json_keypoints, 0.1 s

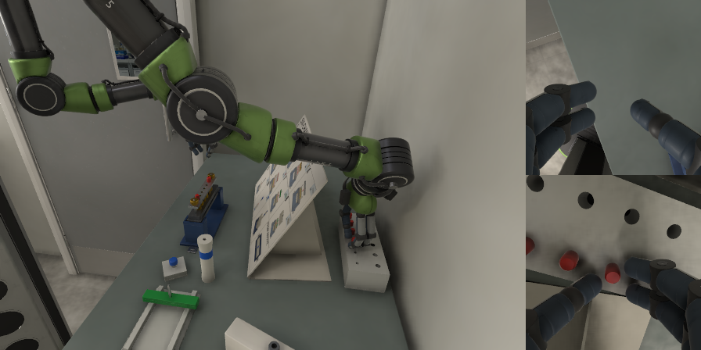R 572 -446 74, -1 -3 -100, -36 -93 3, 17, tips 0 -18 146, 12 17 146, -12 17 147. L 464 109 120, 11 13 -99, 37 -93 -8, 26, tips 0 22 145, 12 -21 147, -12 -21 147. Base. Camera 68 -754 533, 53 70 -47, 80 -60 2
{"right": {"points": [572.8, -442.6, 193.6, 578.9, -428.9, 73.1, 565.4, -463.5, 74.2], "thumb": [0.0, -17.6, 145.6], "index": [11.5, 16.8, 146.5], "middle": [-11.5, 16.6, 146.6]}, "left": {"points": [451.7, 93.5, 237.9, 473.0, 87.3, 117.8, 455.8, 130.0, 121.4], "thumb": [0.0, 22.0, 145.1], "index": [11.5, -21.4, 146.9], "middle": [-11.5, -21.2, 146.7]}, "base": [0.0, 0.0, 0.000]}

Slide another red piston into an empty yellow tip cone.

{"right": {"points": [572.9, -443.1, 192.4, 578.0, -431.9, 71.9, 566.5, -461.5, 72.9], "thumb": [0.0, -12.6, 145.6], "index": [11.5, 11.7, 146.4], "middle": [-11.5, 11.6, 146.6]}, "left": {"points": [451.8, 93.3, 237.9, 473.1, 87.1, 117.8, 456.0, 129.7, 121.3], "thumb": [0.0, 21.8, 145.1], "index": [11.5, -21.3, 147.0], "middle": [-11.5, -21.8, 146.9]}, "base": [-0.1, 0.1, 0.000]}
